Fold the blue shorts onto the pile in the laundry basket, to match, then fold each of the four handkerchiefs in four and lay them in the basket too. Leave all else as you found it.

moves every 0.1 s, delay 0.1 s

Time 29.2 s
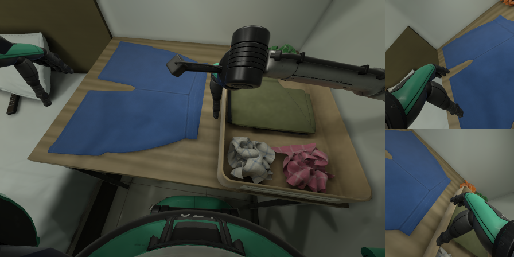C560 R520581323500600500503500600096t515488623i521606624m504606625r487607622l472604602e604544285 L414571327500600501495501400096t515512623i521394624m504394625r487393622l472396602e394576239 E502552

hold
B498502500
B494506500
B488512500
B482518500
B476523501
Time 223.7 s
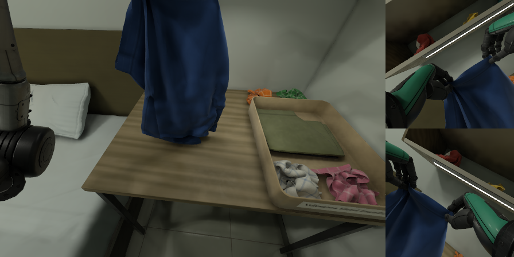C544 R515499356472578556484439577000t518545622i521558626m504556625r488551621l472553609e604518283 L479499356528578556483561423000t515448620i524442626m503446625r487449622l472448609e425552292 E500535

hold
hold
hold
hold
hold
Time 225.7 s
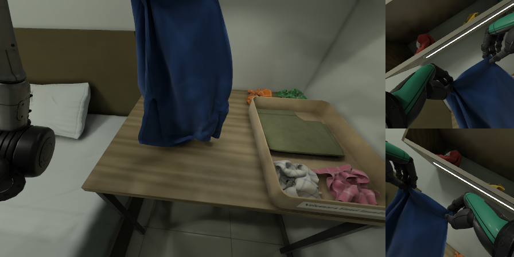C544 R514499355472578556484439577000t518545622i521558626m504556625r488551621l472553609e604518283 L479499356528578556483562423000t515448620i524442626m503446625r487449622l472448609e425552292 E500535

hold
hold
hold
hold
hold
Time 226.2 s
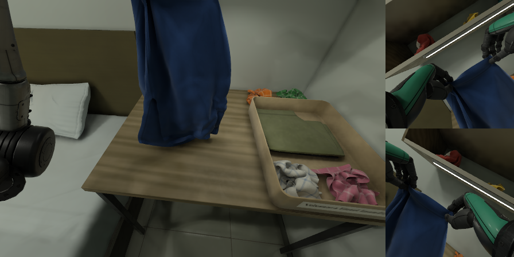C544 R514499355472578556484439577000t518545622i521558626m504556625r488551621l472553609e604518283 L479499356528578556483562423000t515448620i524442626m503446625r487449622l472448609e425552292 E500535

hold
hold
hold
hold
hold
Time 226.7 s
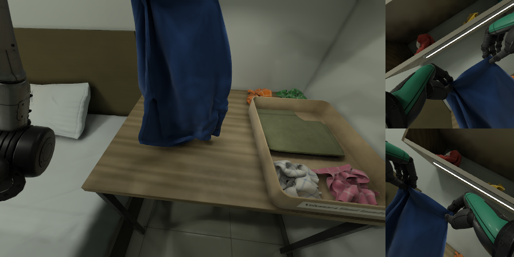C544 R514499355472578556484439577000t518545622i521558626m504556625r488551621l472553609e604518283 L479499356528578556483562423000t515448620i524442626m503446625r487449622l472448609e425552292 E500535

hold
hold
hold
hold
hold
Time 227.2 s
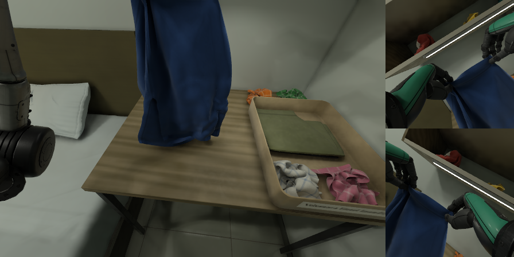C544 R514499355472578556484439577000t518545622i521558626m504556625r488551621l472553609e604518283 L479499356528578556483562423000t515448620i524442626m503446625r487449622l472448609e425552292 E500535

hold
hold
hold
hold
hold
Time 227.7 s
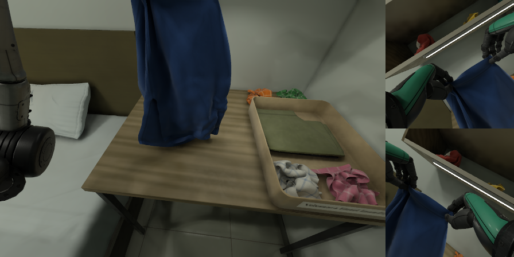C544 R514499355472578556484439577000t518545622i521558626m504556625r488551621l472553609e604518283 L479499356528578556483562423000t515448620i524442626m503446625r487449622l472448609e425552292 E500535

hold
hold
hold
hold
hold
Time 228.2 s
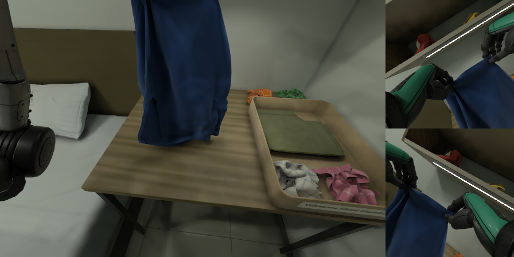C544 R514499355472578556484439577000t518545622i521558626m504556625r488551621l472553609e604518283 L479499356528578556483562423000t515448620i524442626m503446625r487449622l472448609e425552292 E500535

hold
hold
hold
hold
hold
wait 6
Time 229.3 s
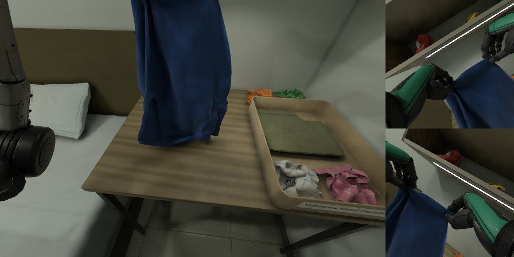C544 R514499355472578556484439577000t518545622i521558626m504556625r488551621l472553609e604518283 L479499356528578556483562423000t515448620i524442626m503446625r487449622l472448609e425552292 E500535

hold
hold
hold
hold
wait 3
R496500507506499502500 L495500507506501498500
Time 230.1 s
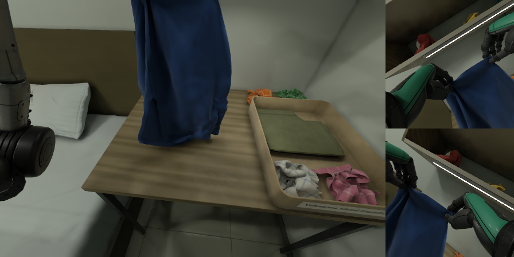C544 R514499355472578556484439577000t518545622i521558626m504556625r488551621l472553609e604518283 L479499356528578556483562423000t515448620i524442626m503446625r487449622l472448609e425552292 E500535

R492502515512499503500 L490502514512502497500
R490504518514498503500t500513494i500487495m500496498 L488504518514502496500
R489503518514498503500t500517492i500485494m500495498 L488503519514502496500t503492496i496513495m501504498
R490503518514498504500t501520490i499484493m500494497 L488502518514502496500t503488494i496515494
R491503519513498504500t501523488i498482493m501493497 L489502519513502496500t503492496i497513495
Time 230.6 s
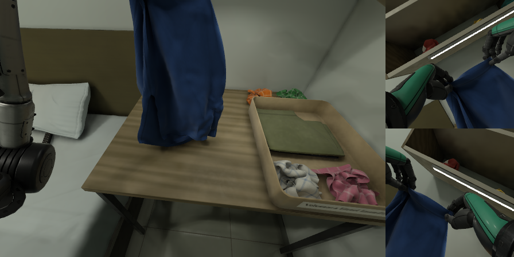C544 R510500363467565568485425564000t518545622i522557626m504556625r488551621l472553609e603524285 L475500363534565568484575436000t515448620i523442626m503446625r487449622l472448609e422561287 E500535

R495502525509498503500t501526485i498480491m501492496 L494502525509501497500t503493497m501503498
R499500532t502529483i498479490m501491496e488503508 L498501532t503492496
R501500536502500501500e487498508 L500500535502500500500t503488494i497515494m501505497
R502500536i491482492 L501499536502500500500t504485492i497517493
R502499536502501500500i491483492 L500499536t504482490i497519492m502507497
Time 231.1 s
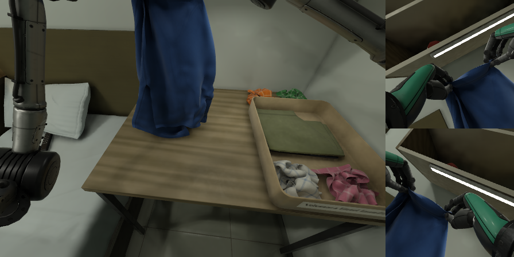C544 R507500378463554575487417554000t519548621i529554625m504555624r488551621l472553609e598528289 L472500378537554575486583447000t514448620i523442626m503446624r487449622l472448609e424563287 E500535

R502499536502501500500 L500499535502500499500t505479488i496521491m502508496
R502499536502500501500r500499500 L500500535t505478486i496522490
R502499536502500501500 L501500535502500499500i493520491r500501500
R502499536e478492508 L501499535t504478486m501509495
R502499536 L500499535502499500500i497520491
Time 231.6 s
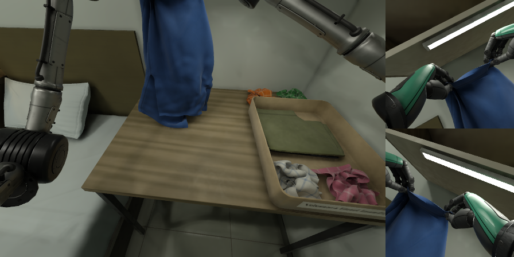C544 R507500397463552577487415551000t519549621i530554625m504555624r488551621l472553609e588528294 L472500398538552576487585449000t514447619i523445625m503445625r487449622l472448609e429556292 E500535

R502498536502501501500 L500498536502499500500
R502499535 L500498535502500500500
R502499531 L500499531502500500500
R501501528501500500500 L500498527
R502502521 L501502520
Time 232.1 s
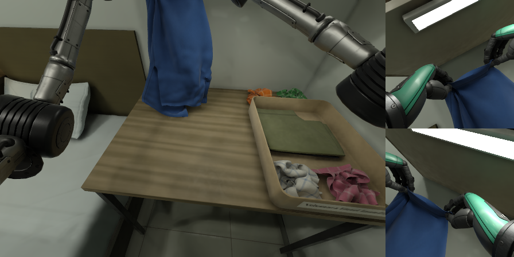C544 R507501416463551578488414550000t519549621i530554625m504555624r488550621l472553609e572522297 L472500417538550578487586451000t513447619i521444625m503445625r487450622l472448609e437542297 E500535

R503509506500501500500 L501512505499500500500
R502517492497501500500 L500521491497500501500t506479487m502509496
R502519481495500499500t501522488i490486494m501493497 L499520480495500501500t506480488i498520491
R501513474494500499500t500519490i490488495m501494497 L499515474494500502500t507478487i498521491
R501511470494500499500t501522487i492484493m501493497e533508493 L499512470494500502500
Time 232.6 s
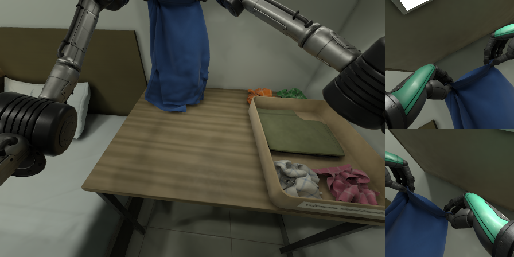C544 R507508417463554576487416553000t518549621i528554625m504555624r488550621l472553609e571524298 L472508418537553576487584448000t513447619i522444625m503445625r487450622l472448609e437544297 E500535

R500512469494500498500t503526484i496478490m501492496e529504493 L499511469494500502500m501510495
R500513470494500498500e526503492 L499512469493500501500t506478486
R500515472493500498500 L499514471493500501500l500501500
R500516472492500498500 L499515472493500502500i496522490r500501500
R500518472492500498500 L499516471493501502500
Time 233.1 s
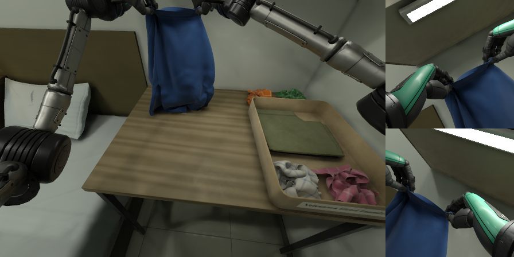C544 R508515403465562570485422561000t517549621i523558626m504555624r488550621l472553609e586529295 L472516403535562570485578439000t513447620i523444626m502445625r487450622l472448609e429557292 E500535

R500518472492499498500 L499516471492501502500
R500519472492499498500 L499517471492500502500
R500519472492500498500 L499517472492500502500
R500519472492500498500e514500493 L499517472492500502500
R499519472492500498500e513498493 L499517472493500502500
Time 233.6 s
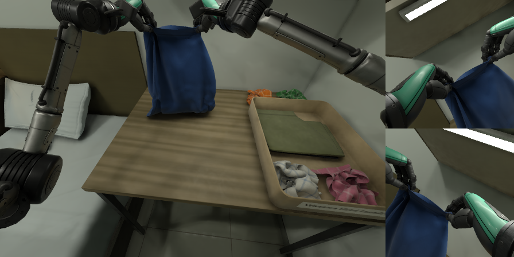C544 R508526388467571562483431571000t517549621i522558626m504555624r488550621l472553609e594532291 L472526388533572561482569429000t513447620i523444626m502445625r487451622l472449609e423566286 E500535

R499519472492500498500 L499518472492501502500
R500520473492500498500 L499519473492501502500
R500522475492500498500 L499521474492500502500
R500523476491500498500 L499521475492500502500
R500523476491499498500 L499521475492500502500
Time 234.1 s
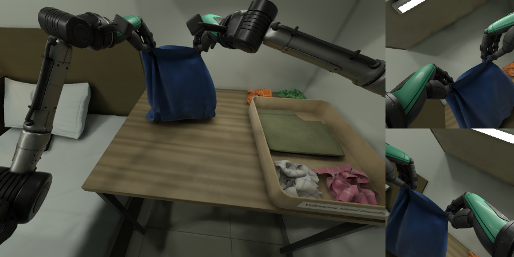C544 R508536373469580552481441579000t517549621i522558626m504555624r488550621l472553609e600532287 L472536374531580552480559421000t513447620i523444626m502445625r487451622l472449609e418572279 E500535

R499522476492499497500 L499522475492500502500
R499522475492500497500 L499522475492500502500
R500522475492500498500e506500495 L499521476492500502500
R500522476492500498500 L500521476491500502500
R500522476492500498500 L500521475492501502500
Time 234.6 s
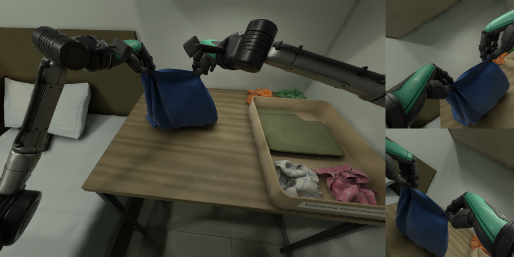C544 R507549360472587540479454586000t517549621i522558626m504555624r488550621l472553609e604535285 L472549361528587541479547414000t513447620i523444626m502445625r487451622l472449609e414577272 E500535

R499524476492500498500t503525485 L499523476492500502500
R499524477493500498500t503524486i497478490m501492496 L499525477492500502500
R500526478493500498500t503526484i497477489m501491496 L500526478493500502500
R500527478493500498500t502522487i496480491m501492496 L500527478493500502500e490505484
R499527478493500498500t500514493i493487495m501494498e503505498 L500527478493500502500
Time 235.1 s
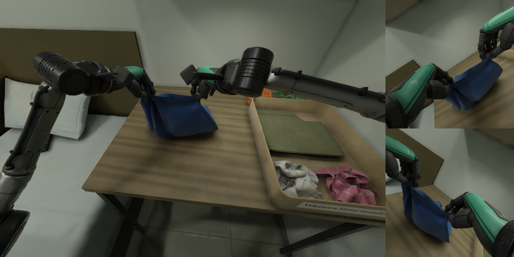C544 R507562348475593528478466591000t518549621i528556626m504556625r488550621l472553609e606538283 L472562348525592528477534409000t513446619i523444626m502445625r487451622l472449609e410581264 E500535

R499528478493500498500t500507497i494490497m501496499e503505498 L499527478493500502500
R500527479493500499500t500510495i495488495m501496498e502506497 L499527478493501502500
R500527479493500499500t500508497i496488496l500499500 L500527478493501502500
R500527479494500498500t502512495i498486495m501494497 L500527479493500502500
R500528478494500498500t503515493i498484494m501492496 L499527479493500502500
